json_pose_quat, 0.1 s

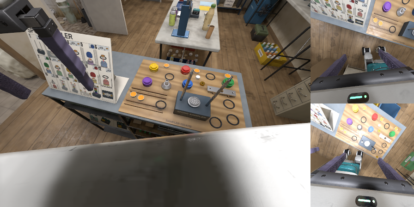R 338 -163 454, 0 0 -100, -1 -100 0, 128. L 301 197 307, 0 0 -100, 7 -100 0, 128. Base. Head -6 60. Camera 136 -7 489, 49 -5 -87, -10 -99 0
{"right": {"position": [0.338, -0.163, 0.454], "rotation": [0.001, -1.000, 0.006, 0.000], "gripper": 0.128}, "left": {"position": [0.301, 0.197, 0.307], "rotation": [0.002, -0.999, -0.033, 0.000], "gripper": 0.128}, "base": [0.000, 0.000, 0.000], "head": [-0.101, 1.051]}

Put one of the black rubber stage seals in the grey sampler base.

{"right": {"position": [0.354, -0.178, 0.462], "rotation": [0.001, -0.999, 0.045, 0.000]}}
